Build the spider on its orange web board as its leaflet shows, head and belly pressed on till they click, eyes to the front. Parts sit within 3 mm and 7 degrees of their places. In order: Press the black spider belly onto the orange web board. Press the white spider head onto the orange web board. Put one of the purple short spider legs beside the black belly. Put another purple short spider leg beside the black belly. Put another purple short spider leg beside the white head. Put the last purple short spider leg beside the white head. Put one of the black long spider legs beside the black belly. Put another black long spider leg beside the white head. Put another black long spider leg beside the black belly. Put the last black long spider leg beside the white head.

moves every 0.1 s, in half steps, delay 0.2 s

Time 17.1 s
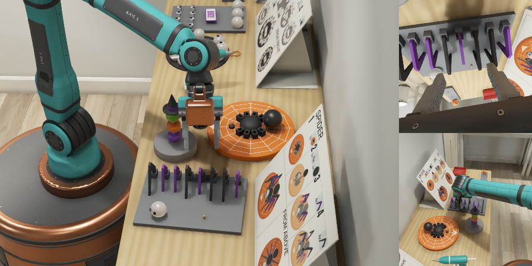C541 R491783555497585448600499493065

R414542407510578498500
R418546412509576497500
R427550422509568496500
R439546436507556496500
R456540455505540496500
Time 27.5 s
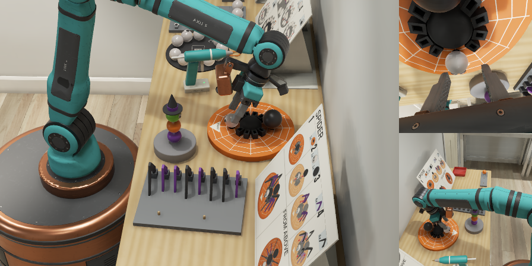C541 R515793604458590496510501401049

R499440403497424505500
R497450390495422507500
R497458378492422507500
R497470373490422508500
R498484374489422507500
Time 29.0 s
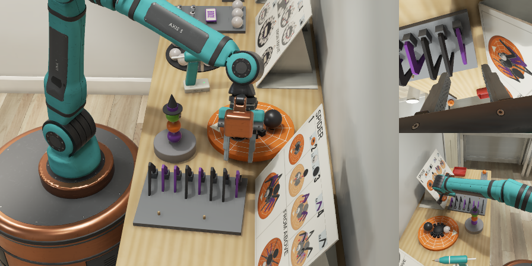C541 R516787549491583445599501485049

hold
R498498502498500500493
hold
R500498502500500500493
R500496502500500500493
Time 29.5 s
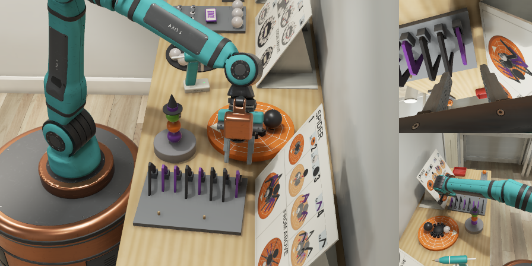C541 R516788548492583445599501486042

R498496502500500500493
R498496502500500500493
R498498502500500500493
R498498502500500498493
R498498502500500498496
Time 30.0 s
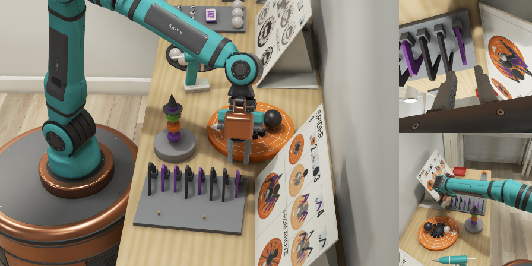C541 R516788548492583445599501486024

hold
R498496502500500500500
R498502500
R497512496
R497530492
R496548486
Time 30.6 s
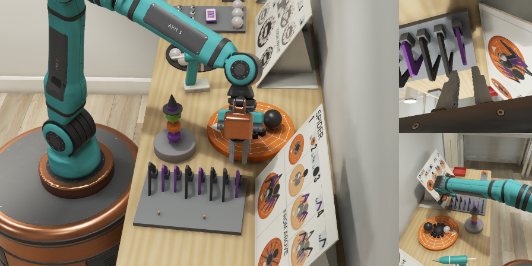C541 R516788548492583445599500486020

R496554484
R496548486
R497530492
hold
hold
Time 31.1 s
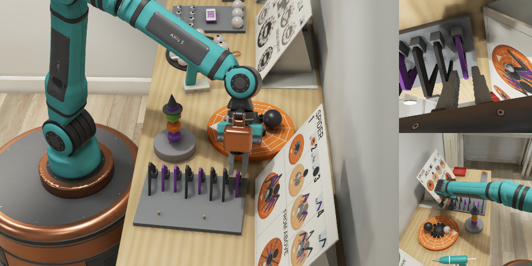C541 R515797546492583445599500486020

hold
hold
R500498502500502500479
hold
hold
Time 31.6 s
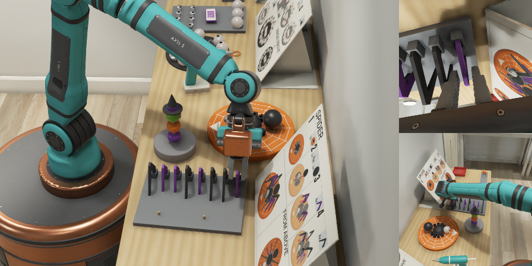C541 R515799545492583445599500486020

hold
R498494502
R498486502
R498476502500498500500
R498460502500496500500
R501448506498490500500
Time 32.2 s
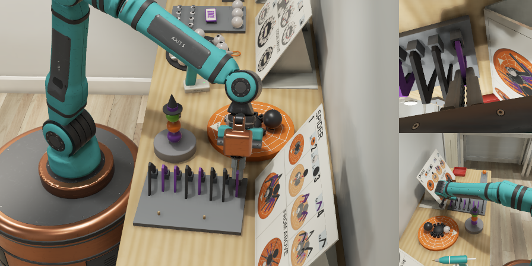C541 R515798545491583445599501486005

R504440516498476500500
R510438529498460498500
R514438541498446498500
R518438549498434498500
R519440555498428498500
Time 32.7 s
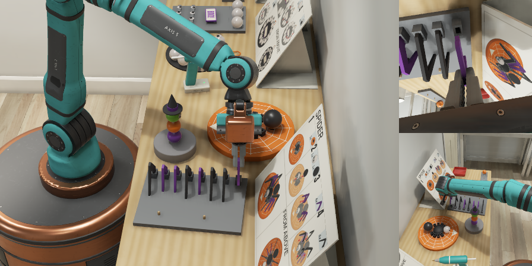C541 R516788548500583444600501500005

R520444561498424498500
R521448565499424498500
R521452571499422497500
R523458576499422497500
R523464580498422499500
